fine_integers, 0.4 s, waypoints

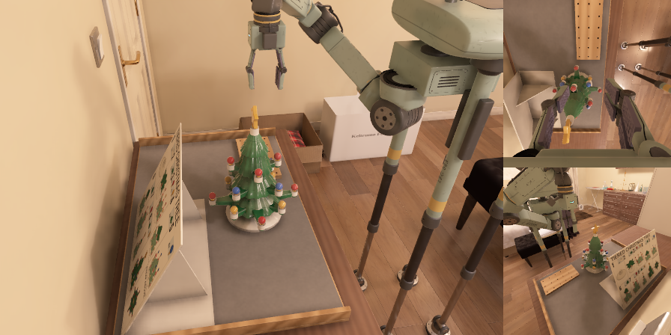R 611 -14 354, 0 0 -100, -100 0 0, 60. Base. Camera 798 901 756, -13 -80 -59, -99 16 0
61083,-1356,35415,22183,-22230,-16,6031,0,0,0

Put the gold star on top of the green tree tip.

done
